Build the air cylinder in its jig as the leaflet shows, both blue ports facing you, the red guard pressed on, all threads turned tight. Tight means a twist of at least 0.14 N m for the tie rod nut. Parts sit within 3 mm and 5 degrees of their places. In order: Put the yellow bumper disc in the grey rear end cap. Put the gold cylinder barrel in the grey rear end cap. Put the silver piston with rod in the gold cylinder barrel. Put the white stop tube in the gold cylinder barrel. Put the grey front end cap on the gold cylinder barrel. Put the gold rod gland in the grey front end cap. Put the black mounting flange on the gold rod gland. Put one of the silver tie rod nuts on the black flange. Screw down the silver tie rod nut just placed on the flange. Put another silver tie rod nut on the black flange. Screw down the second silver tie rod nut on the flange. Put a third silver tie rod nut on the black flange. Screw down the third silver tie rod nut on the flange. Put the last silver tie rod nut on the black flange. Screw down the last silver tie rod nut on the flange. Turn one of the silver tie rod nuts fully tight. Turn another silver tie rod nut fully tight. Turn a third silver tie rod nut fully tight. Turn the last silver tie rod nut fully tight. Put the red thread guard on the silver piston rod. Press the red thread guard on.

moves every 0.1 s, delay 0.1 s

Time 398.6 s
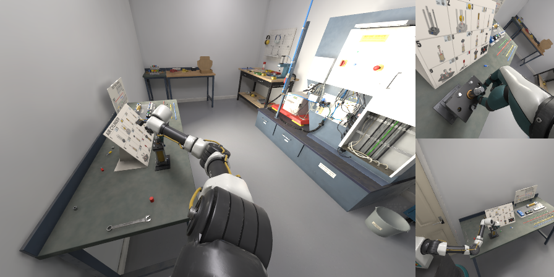C535 R432615422499600500453500588007t512530624i521561626m507545570r490542562l479540556e506588352 E426535

Rt493507500i506494500
Rt502509499i500491498
Rt508512498i495488497
Rt510512497i494488496
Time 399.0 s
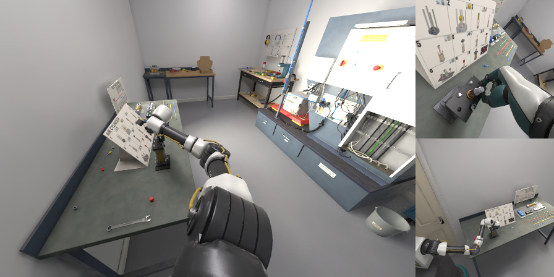C535 R432615422499600500453500588000t506537624i526553625m507545570r490542562l479540556e506588352 E426535

Rt511508499i496493498
Rt511508498
Ri497492496
Rt511510497i496491496
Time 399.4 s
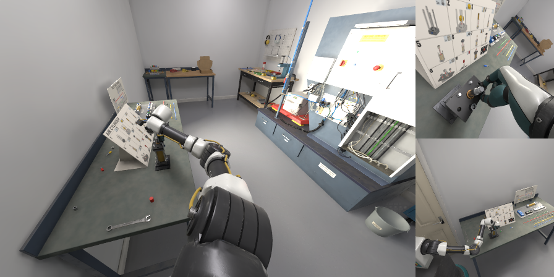C535 R432615422499600500453499588000t509536625i524554626m507545570r490542562l479540556e506588352 E426535

Rt510511496
Rt510512495i496490495
Rt510513495i497489495
hold
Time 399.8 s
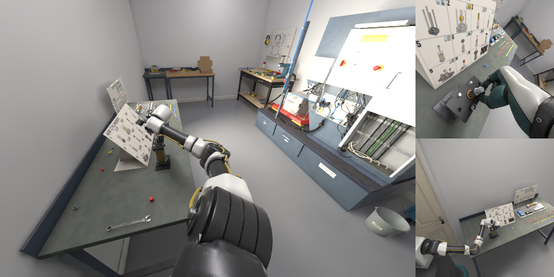C535 R432615422499600500453499588001t513534624i518556626m507545570r490542562l479540556e506588352 E426535

hold
Rt504499500i498502500
Rt503496500i498505500
Rt501496500
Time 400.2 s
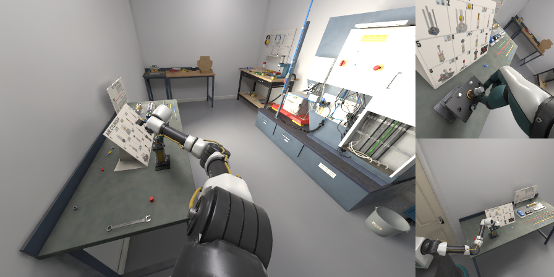C535 R432615422499600500453499588003t517533624i516558626m507545570r490542562l479540556e506588352 E426535

Rt496497500i504503500
Rt490501500i509499500
Rt488504500i512496500
Rt491506500i509494500
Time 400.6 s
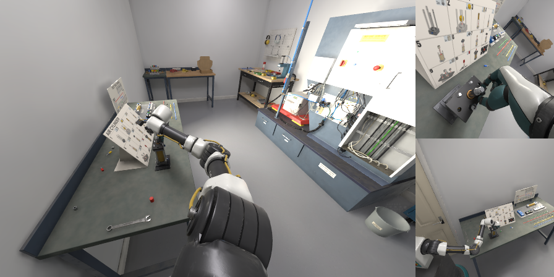C535 R432615422499600500453500588006t509532624i524560626m507545570r490542562l479540556e506588352 E426535

Rt498508499i502493499
Rt505511498i496489497
Rt509513497i493487496
Rt511509499i496492498
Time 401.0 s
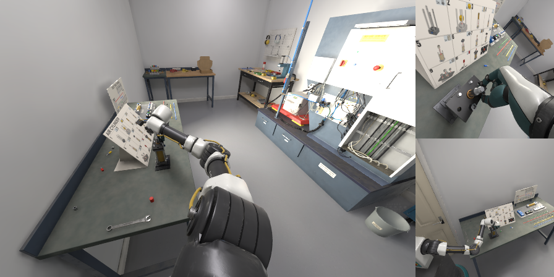C535 R432615422499600500453500588000t507537624i526552625m507545570r490542562l479540556e506588352 E426535

Ri497493497
Rt511509498i497493497
Rt510510497i496492496
Rt510511496i495491496
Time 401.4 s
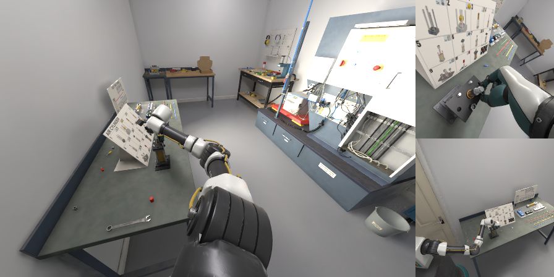C535 R432615422499600500453499588000t509536625i524554626m507545570r490542562l479540556e506588352 E426535

Rt510512495
Ri497489495
Rt509514495
hold
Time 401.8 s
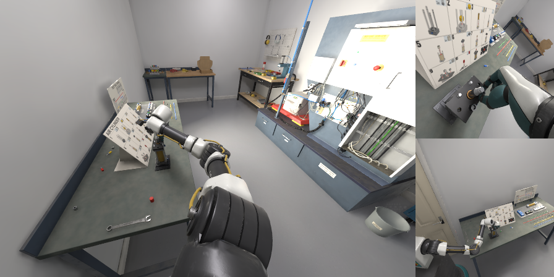C535 R432615422499600500453499588001t514534624i518556626m507545570r490542562l479540556e506588352 E426535

Rt504500499i499501500
Rt503497499i499504500
Rt502496500i499504500
Rt498497500i501503500
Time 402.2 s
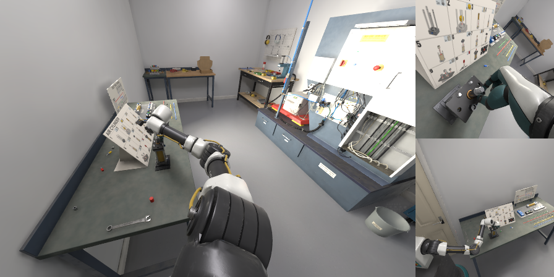C535 R432615422499600500453499588005t518532624i516560626m507545570r490542562l479540556e506588352 E426535

Rt492499500i507501500
Rt488503500i511497500
Rt488505500i511495500
Rt495507500i505493499
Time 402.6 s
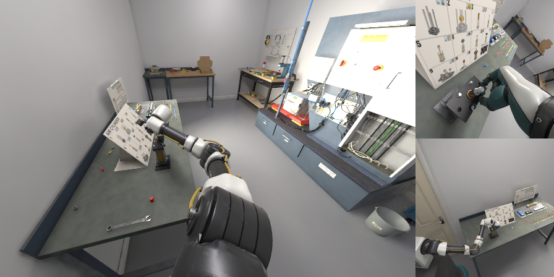C535 R432615422499600500453500588004t507533624i526559626m507545570r490542562l479540556e506588352 E426535

Rt503510499i498491498
Rt509512498i494488496
Rt511509498
Ri496493498
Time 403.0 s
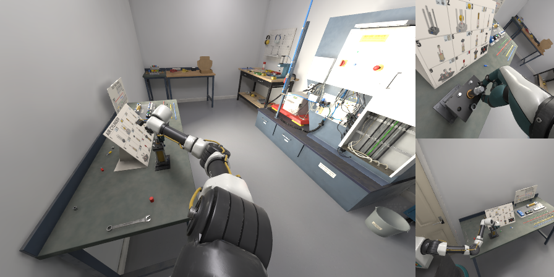C535 R432615422499600500453500588000t507538624i525552625m507545570r490542562l479540556e506588352 E426535

Rt510508498
Rt510509497i496492496
Rt510510497i496491496
Rt510511496i496490495
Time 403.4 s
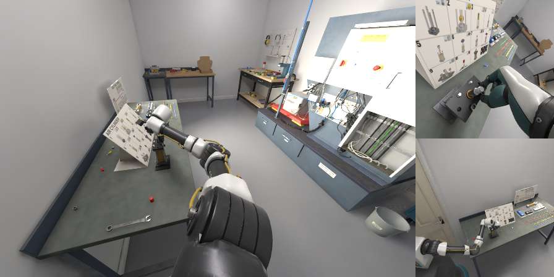C535 R432615422499600500453499588000t510535624i522555625m507545570r490542562l479540556e506588352 E426535

Rt510512496i496490496
Rt509513495
Ri499488496
Rt504501500i498501500
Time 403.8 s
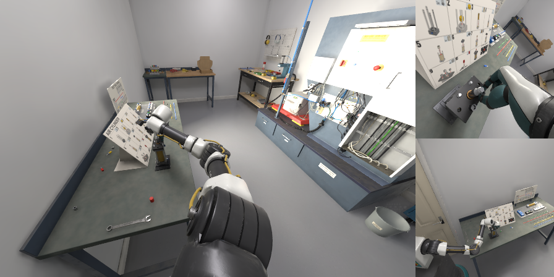C535 R432615422499600500453499588002t514534624i517557626m507545570r490542562l479540556e506588352 E426535

Rt504498500i499503500
Rt503496500i499505500
Rt500497499
Rt494498500i504502500
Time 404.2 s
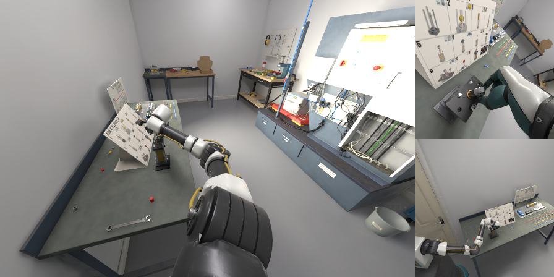C535 R432615422499600500453499588006t518531624i516561626m507545570r490542562l479540556e506588352 E426535

Rt489502500i510498500
Rt488505500i512495500
Rt492506499i508494499
Rt500508499i501492498
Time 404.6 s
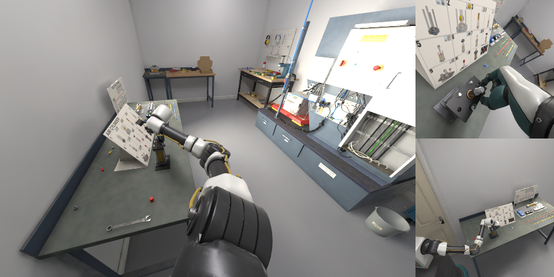C535 R432615422499600500453500588003t507533624i527559626m507545570r490542562l479540556e506588352 E426535

Rt507511499i495489497
Rt510513498i494487496
Rt511508499i496492498
R500499499i496493497
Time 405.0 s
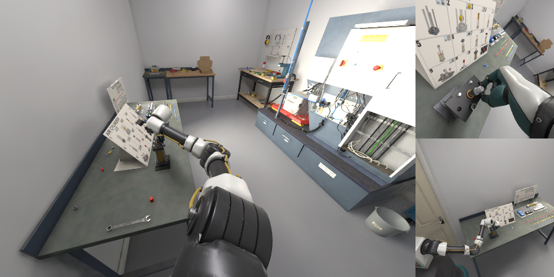C535 R432615422499600500453500588000t507538624i525552625m507545570r490542562l479540556e506588352 E426535

Rt511508497
Rt510510497i495492496
Rt510511496
Rt510512496
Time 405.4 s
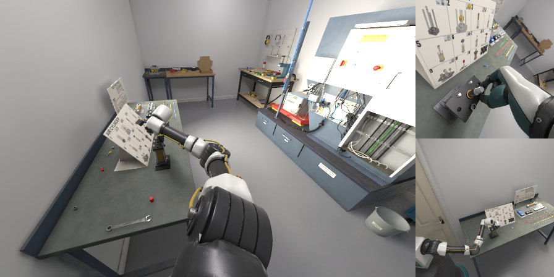C535 R432615422499600500453499588000t511535625i520556626m507545570r490542562l479540556e506588352 E426535

Rt509513495i498489495
Rt508514495i498488495
hold
Rt503499500i498501500
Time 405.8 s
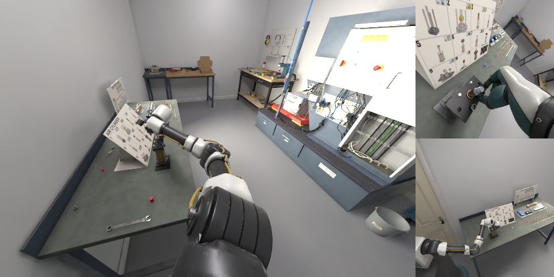C535 R432615422499600500453499588002t516534624i516557626m507545570r490542562l479540556e506588352 E426535

Rt503496499i500504500
Rt501496499i499505500
Rt497497500i503503500
Rt491500500i508500500
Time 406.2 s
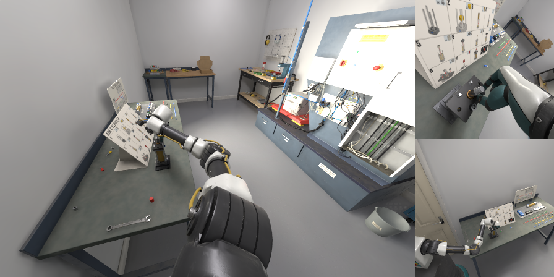C535 R432615422499600500453500588007t518531624i516561626m507545570r490542562l479540556e506588352 E426535

Rt487504500i511496500
Rt489506500i510495500
Rt496507500i503493499
Rt504510499i497490498
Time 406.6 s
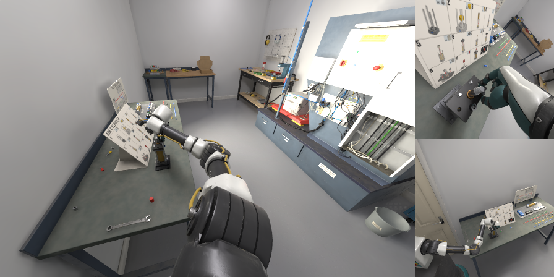C535 R432615422499600500453500588002t505534624i528558626m507545570r490542562l479540556e506588352 E426535

Rt510512498i494487496
Rt511508499i495491498
Ri496493497
Rt510508498
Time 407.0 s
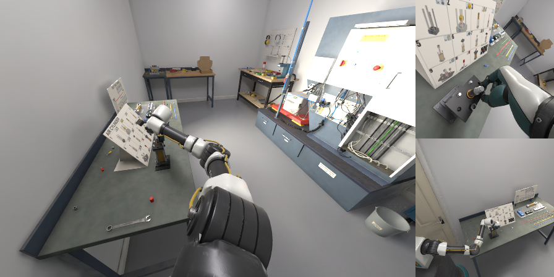C535 R432615422499600500453499588000t508537624i524553626m507545570r490542562l479540556e506588352 E426535

Rt510510497i497492496
Rt510511496i496491496
Rt510511496
Rt510512495i497489495
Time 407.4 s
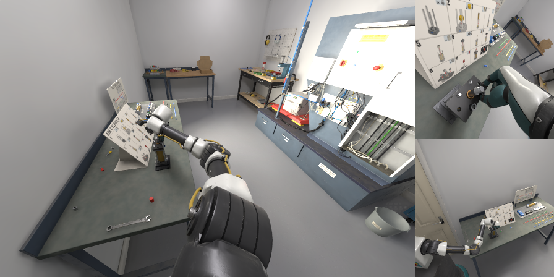C535 R432615422499600500453500588000t510535624i521556626m507545570r490542562l479540556e506588352 E426535

Ri498488495
Rt508514495
Rt505500500i498501500
Rt504498500i500503500
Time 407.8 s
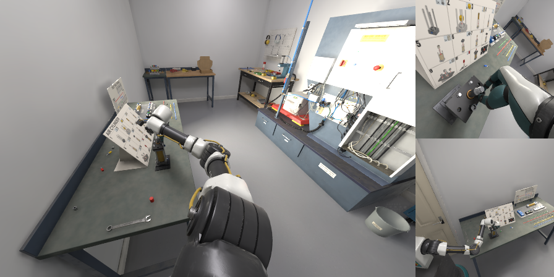C535 R432615422499600500453499588002t516534624i516557626m507545570r490542562l479540556e506588352 E426535

Rt503496500i500505500
Rt499497500i501503500
Rt493498500i506501500
Rt488502500i510498500
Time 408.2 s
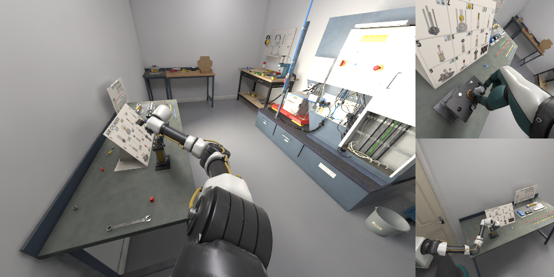C535 R432615422499600500453500588008t518530624i516561626m507545570r490542562l479540556e506588352 E426535

Rt487505500i511495500
Rt493507499i506494499
Rt501509499i499491498
Rt508512498i494488497
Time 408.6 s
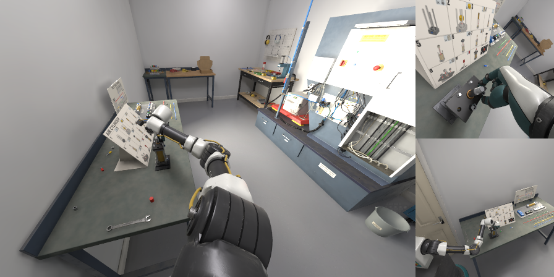C535 R432615422499600500453500588000t505535624i528556625m507545570r490542562l479540556e506588352 E426535

Rt510512498i494488497
Rt511508499i496493498
Rt511508498
Ri497492496
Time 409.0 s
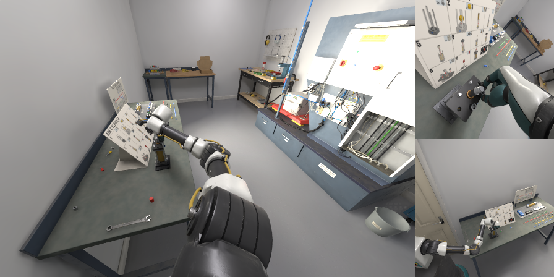C535 R432615422499600500453499588000t508537625i523554626m507545570r490542562l479540556e506588352 E426535

Rt511510496i497491495
Ri496490495
Rt510512496
Rt510513496i497489496
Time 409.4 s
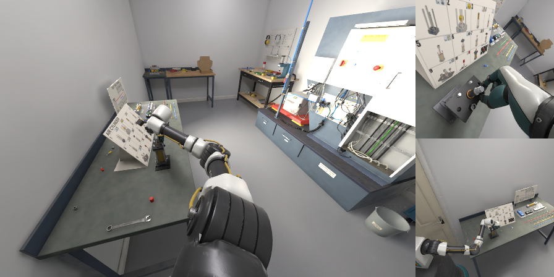C535 R432615422499600500453499588001t512535624i519556625m507545570r490542562l479540556e506588352 E426535

Rt509514495
hold
Rt504499500i498502500
Rt504496500i499505500
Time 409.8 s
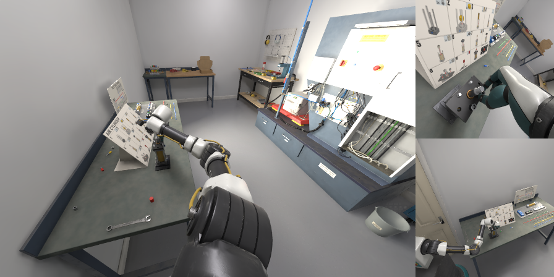C535 R432615422499600500453499588002t516534624i516558626m507545570r490542562l479540556e506588352 E426535

Rt502496500
Rt496497500i503503500
Rt490500500i509499500
Rt487504500i511496500
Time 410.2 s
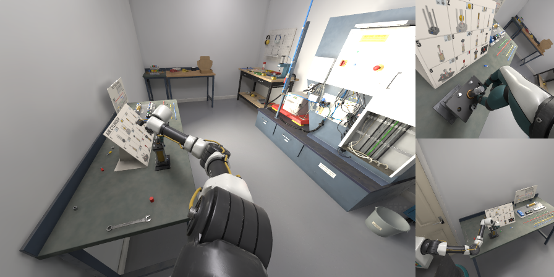C535 R432615422499600500453500588008t514530625i520562626m507545570r490542562l479540556e506588352 E426535

Rt491506499i509494499
Rt498508499i502492499
Rt506511498i496489497
Rt510512498i494487496
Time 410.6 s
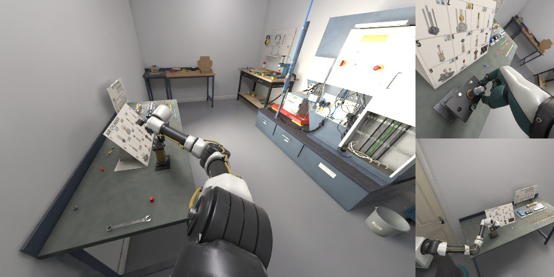C535 R432615422499600500453500588000t506537624i526553625m507545570r490542562l479540556e506588352 E426535

Rt511508499i496492498
Ri496493497
Rt511509498
Rt510510497i496492496
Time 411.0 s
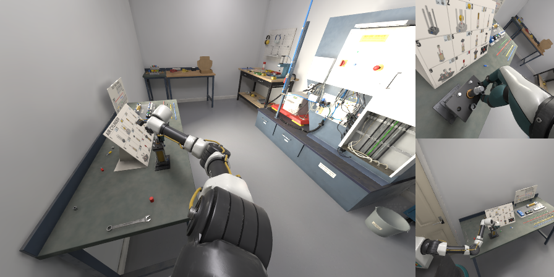C535 R432615422499600500453499588000t509536625i523554626m507545570r490542562l479540556e506588352 E426535

Rt510511496i496491496
Rt511512496
Rt511512495i497489495
Rt510513495
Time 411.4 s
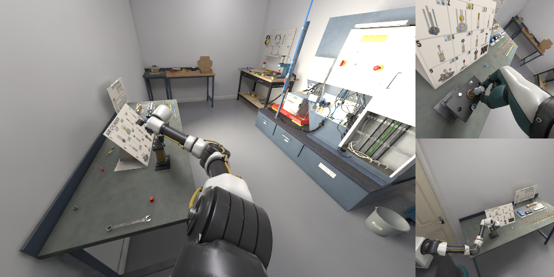C535 R432615422499600500453499588000t511535624i520556626m507545570r490542562l479540556e506588352 E426535

hold
Rt506500500i497502500
Rt506497500i498505500
Rt505496500i498505500
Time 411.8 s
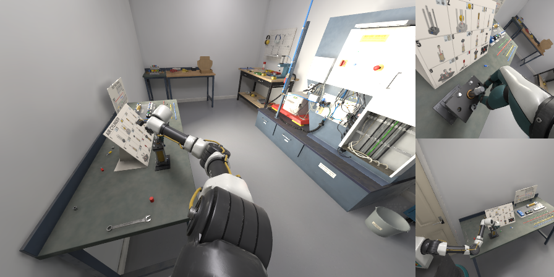C535 R432615422499600500453500588004t516532624i516559626m507545570r490542562l479540556e506588352 E426535

Rt499497500i501503500
Rt492499500i506501500
Rt488503500i511497500
Rt489506500i511495500
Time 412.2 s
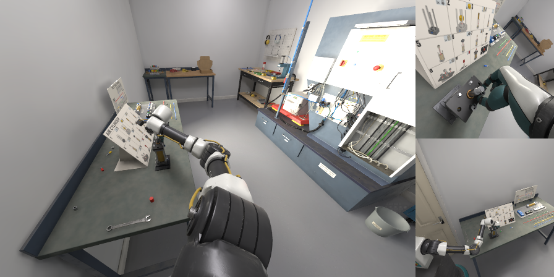C535 R432615422499600500453500588008t513530624i520561626m507545570r490542562l479540556e506588352 E426535

Rt495508499i505493499
Rt503510499i498491498
Rt509512498i494488497
Rt512509499
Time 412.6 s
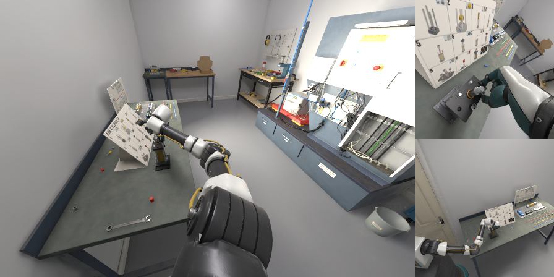C535 R432615422499600500453500588000t506537624i526553625m507545570r490542562l479540556e506588352 E426535

hold
R500499499t509509498
Rt507510497i496492497
Rt507511496i496492496
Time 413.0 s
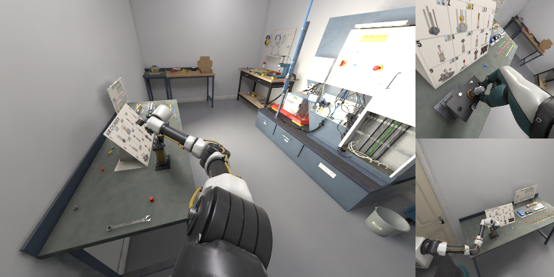C535 R432615422499600500453499588000t511536625i524553626m507545570r490542562l479540556e506588352 E426535

Rt508511496i496492496
Rt508512496
Rt508512496i497492496
hold
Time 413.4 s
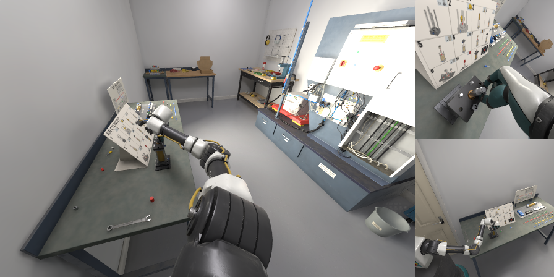C535 R432615422499600500453500588000t513535625i521553625m507545570r490542562l479540556e507588352 E426535

Rt502500499i498504500
Rt497493500i500510502
Rt496491501i500512503
Rt496494500i502507501
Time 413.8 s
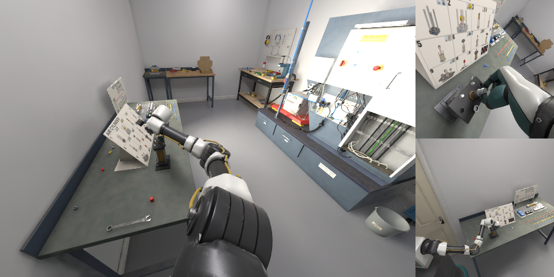C535 R432616422499600500453500588004t516532624i518559625m507545570r490542562l479540556e506588352 E426535

Rt494499500i505502500
Rt492502500i508498500
Rt491505500i508495500
Rt494506500i504494500
